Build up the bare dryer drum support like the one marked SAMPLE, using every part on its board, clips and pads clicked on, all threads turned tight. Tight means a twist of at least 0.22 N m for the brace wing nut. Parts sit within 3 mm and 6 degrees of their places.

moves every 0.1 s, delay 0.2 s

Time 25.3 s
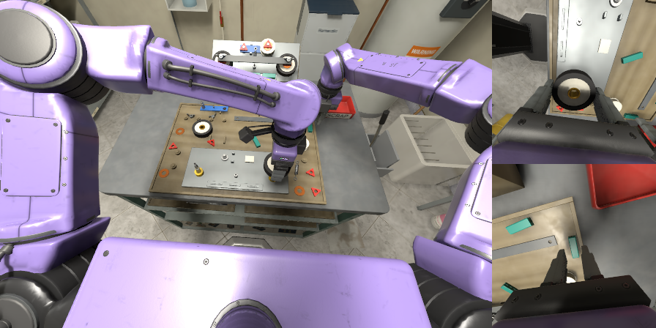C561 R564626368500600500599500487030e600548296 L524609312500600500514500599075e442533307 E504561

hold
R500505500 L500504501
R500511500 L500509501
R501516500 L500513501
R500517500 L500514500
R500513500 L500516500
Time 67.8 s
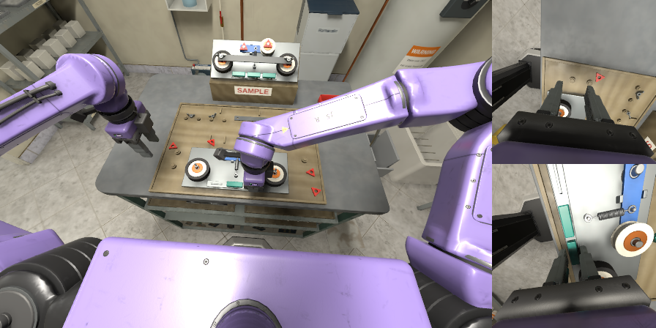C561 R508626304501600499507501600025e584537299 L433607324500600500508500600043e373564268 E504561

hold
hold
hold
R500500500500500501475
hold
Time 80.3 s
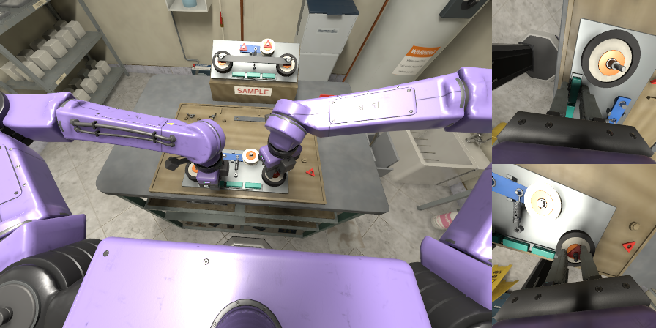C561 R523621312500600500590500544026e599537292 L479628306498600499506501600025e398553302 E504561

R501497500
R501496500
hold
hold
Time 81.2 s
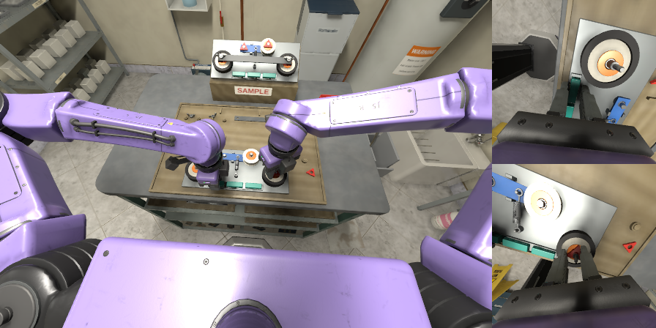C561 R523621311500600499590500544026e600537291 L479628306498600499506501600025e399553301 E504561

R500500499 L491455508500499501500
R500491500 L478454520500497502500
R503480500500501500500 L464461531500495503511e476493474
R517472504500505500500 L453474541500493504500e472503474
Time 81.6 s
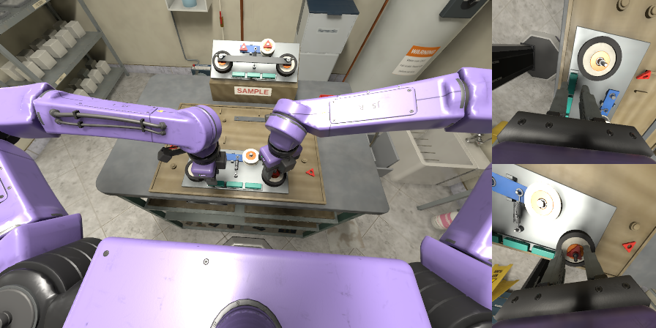C561 R523620311500600499590500544036e599537291 L477618307498600500506501600025e397550299 E504561

R534473507500511500500 L446489547500492504500e475510477
R552491511500520500500 L444504549500492505500e479515482
R563512512500528500497 L444517549500491506500e482520487
R564529512500530500500 L446526548500491506500
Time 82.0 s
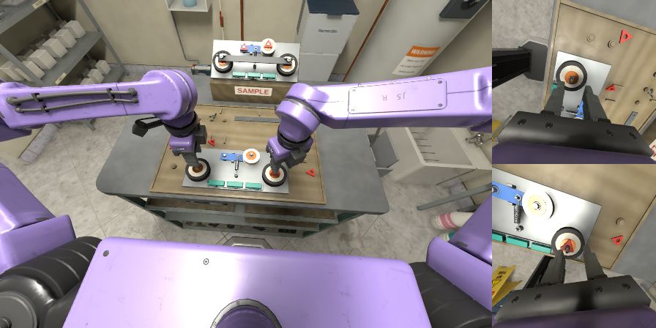C561 R530613313500600500593500538036e604535287 L464610320495600499499501600036e389549291 E504561

R559536511500528499500 L447532546500492506500
R548533509500521499500 L450533542500493505500
R536527506500514499500 L455532537501495504500
R523517504 L464526530501496503500
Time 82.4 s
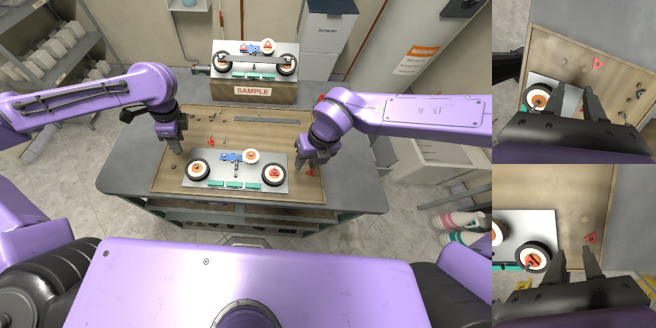C561 R548620317499600500600501508033e617540277 L447617334490599498490501599036e384555287 E504561

L473520523
L483513514
hold
L496503503
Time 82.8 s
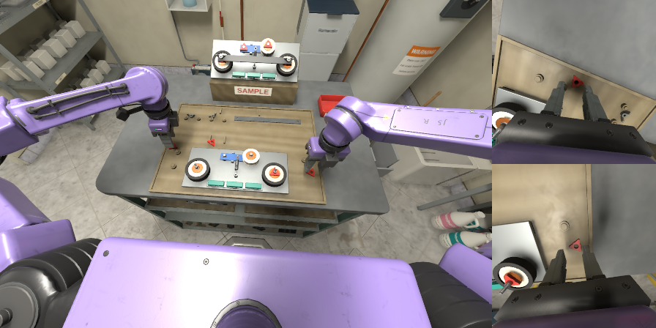C561 R556626318499600500600501499033e622545273 L436625344487599498486500599036e383559287 E504561

hold
hold
L500500500
hold
hold
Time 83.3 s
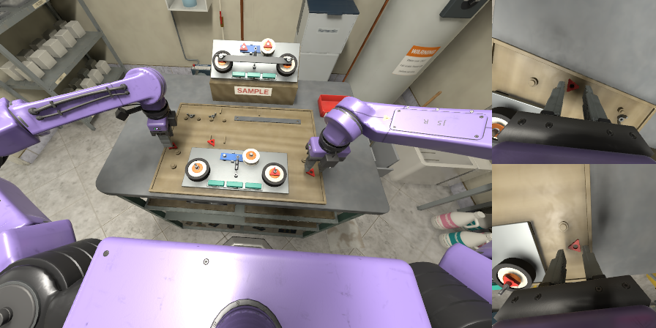C561 R556626318500600500600500499033e622545273 L434626345487599498485500599036e383559287 E504561

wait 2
R500507500500501500500
R500514500
R500520500
R500521500500501500500
R500517500
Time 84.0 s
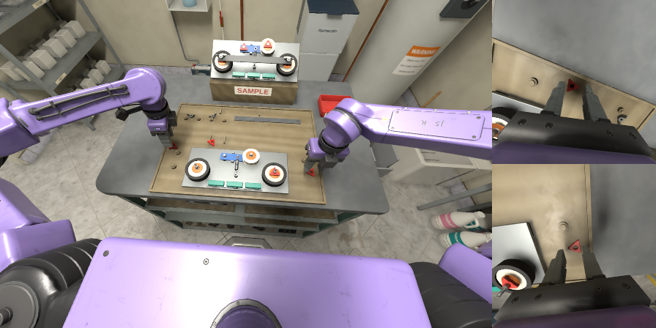C561 R556627318500600500600500499033e622545274 L434626345487599498485500599036e383559287 E504561

R500510500
R500505500
hold
hold
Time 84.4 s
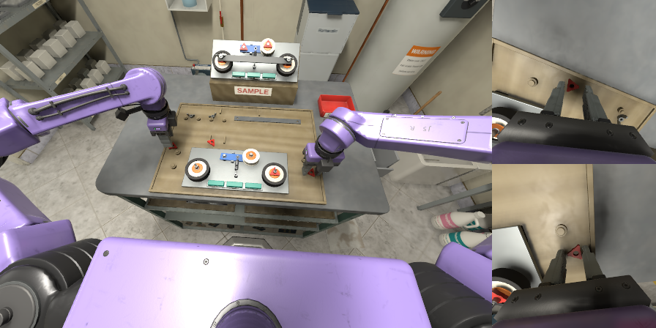C561 R556633318500600499600500498033e621547276 L434626345487599498485500599036e383559287 E504561

hold
R500500500500500500467
hold
hold
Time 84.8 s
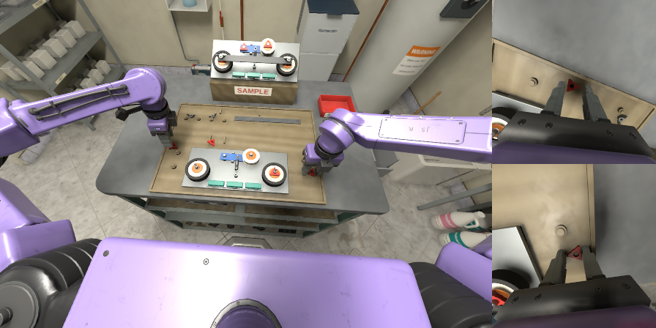C561 R556633318500600500600500498033e621547276 L434626345487599498485500599036e383559287 E504561

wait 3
R500496500
R499488500
R492478501500498500500
R480469503500495500500
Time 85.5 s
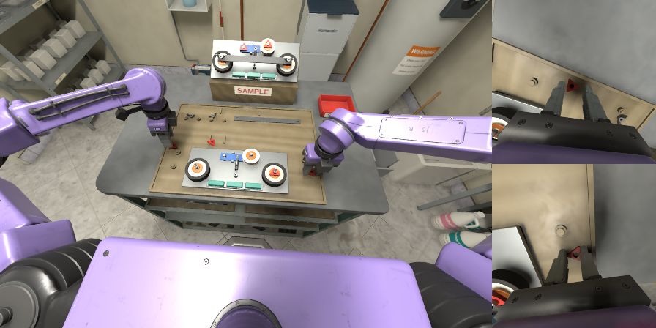C561 R556633318500600500600500498026e621547276 L434626345487599498485500599036e383559287 E504561

R466465506500491500500
R453465510500487500500
R444469512500483500500
R438475512499480500500
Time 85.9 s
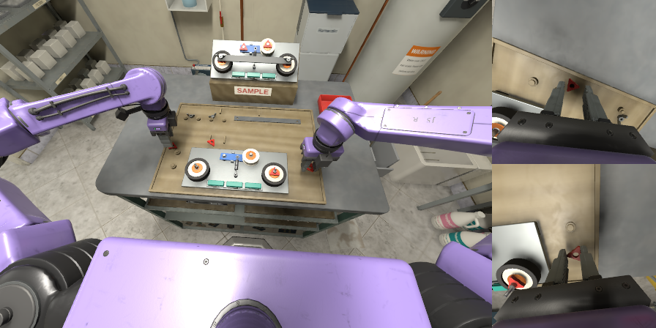C561 R551625319500600500600500502026e618543277 L434626345487599498485500599036e383559287 E504561

R435483512500479500500
R432490512500479501500
R433496512500480501500
R437499512500483501500
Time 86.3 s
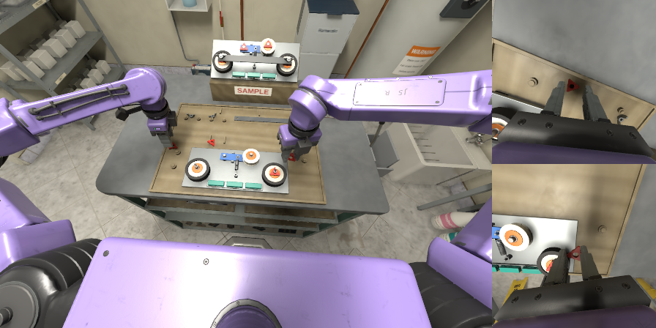C561 R533616323501600499598499522026e605537287 L434626345487599498485500599036e383559287 E504561

R446501511500487501500
R457501509
R471501506501495501500
R484501503
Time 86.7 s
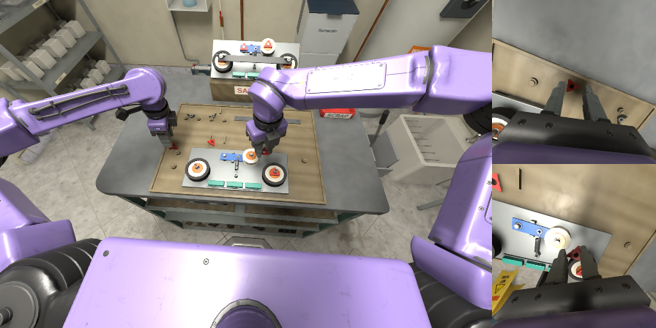C561 R513615327501600499592499540026e588537297 L434626345487599498485500599036e383559287 E504561

hold
hold
hold
hold
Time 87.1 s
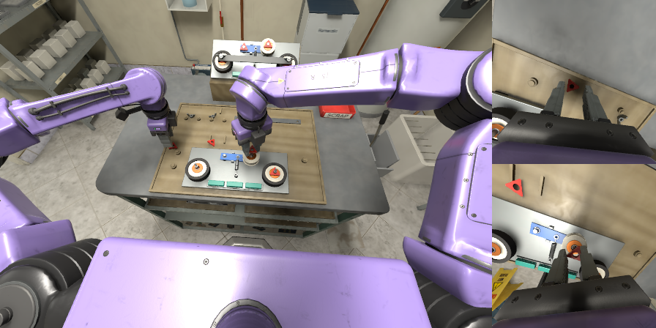C561 R506616328501600500590499544026e581538300 L434626345487599498485500599036e383559287 E504561

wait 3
R500505500499501503500 L499506500
R499511499499502506500 L498513500
R499514499499502506500 L497519500
R499514499 L497519500
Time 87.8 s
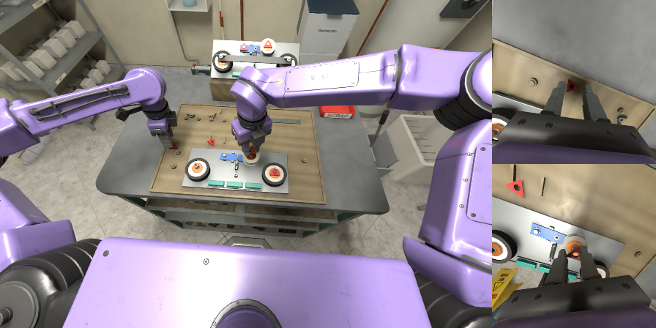C561 R506616328499600500590501544026e581538300 L434627345487599498485500599036e383560287 E504561

R500511499 L498515499
R500508499 L498510499
L499505499500500500500
hold
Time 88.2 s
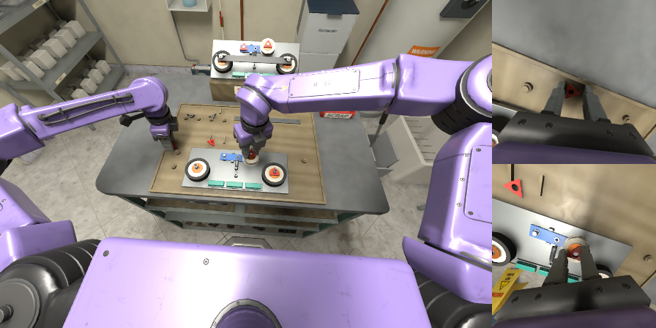C561 R505620328495600499590505542026e584541300 L433632345487599498485500599036e383561287 E504561

hold
R500500500 L501500500
hold
hold
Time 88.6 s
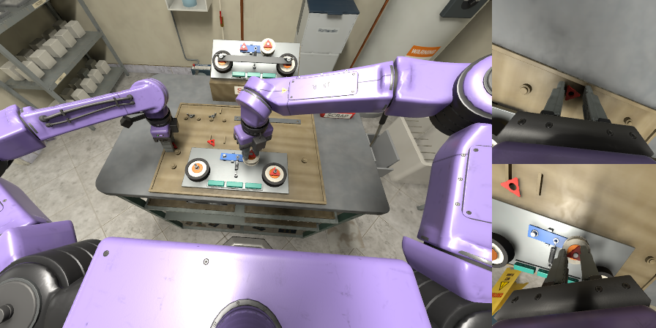C561 R505621328495600499590505542026e584542301 L433633345487599498485500599036e383562287 E504561

hold
R500506500 L500500500500500500464
R500511500
R500512500
R500510500
